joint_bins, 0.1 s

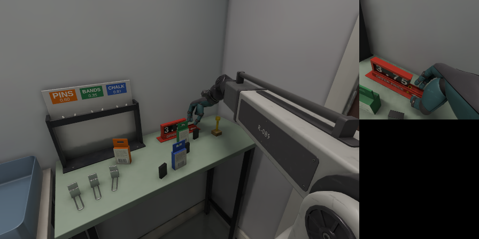R joints 28 89 111 34 -66 -29, 681 -200 61, -1 32 -95, 100 -1 -1, 27, tips 15 27 122, 24 69 123, 6 69 123, -8 31 78, -19 33 70. Torso joints 573. Base. Camera 84 252 424, 76 -48 -43, -54 -84 -1

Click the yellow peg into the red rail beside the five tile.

131 133 123 123 126 125 97 128 128 128 128 128 128 128 128 128 128 128 128 128 128 128 128 128 128 128
